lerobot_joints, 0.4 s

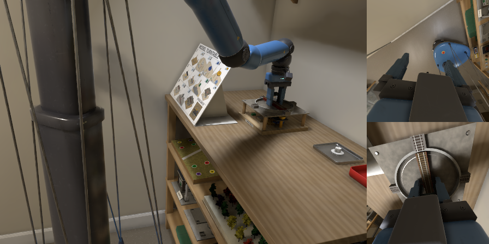R joints 22 35 59 0 -94 -62, 599 -423 953, 0 0 -100, 64 -77 0, 39. L joints 38 -3 116 0 -114 -38, 338 416 974, 0 0 -100, 0 -100 0, 94. Torso joints 802. Base. Camera -678 -551 1367, 85 36 -39, 40 -92 4
{"right_j1.pos": 21.7, "right_j2.pos": 35.3, "right_j3.pos": 58.6, "right_j4.pos": 0.0, "right_j5.pos": -94.2, "right_j6.pos": -61.7, "right_grip.pos": 41, "left_j1.pos": 37.9, "left_j2.pos": -2.5, "left_j3.pos": 116.5, "left_j4.pos": -0.1, "left_j5.pos": -113.9, "left_j6.pos": -37.9, "left_grip.pos": 100, "t1.pos": 802.5, "forward.pos": 0.0, "left.pos": 0.0, "turn_left.pos": 0.0}

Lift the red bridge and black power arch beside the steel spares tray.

{"right_j1.pos": 23.0, "right_j2.pos": 33.5, "right_j3.pos": 67.2, "right_j4.pos": 0.0, "right_j5.pos": -100.8, "right_j6.pos": -62.9, "right_grip.pos": 31, "left_j1.pos": 37.9, "left_j2.pos": -2.6, "left_j3.pos": 116.6, "left_j4.pos": -0.1, "left_j5.pos": -113.9, "left_j6.pos": -37.9, "left_grip.pos": 100, "t1.pos": 802.5, "forward.pos": -0.1, "left.pos": 0.0, "turn_left.pos": 0.0}
